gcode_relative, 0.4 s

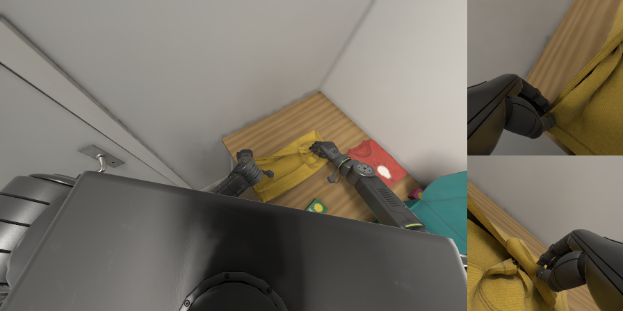R 480 -290 842, 40 29 -87, 71 51 50, 0, tips 13 39 102, 19 49 106, 3 47 106, -10 40 102, -23 42 91. L 365 -4 844, 2 0 -100, -98 -18 -2, 0, tips 14 -35 103, 18 -48 105, 4 -46 104, -10 -42 102, -23 -45 92. Base. Camera 110 8 1478, 40 7 -91, 18 -98 0

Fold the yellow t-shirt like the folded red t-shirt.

T2 G91 G1 X1.1 Y1.2 Z1.3 A0.0 B0.3 C-0.3 S0.0
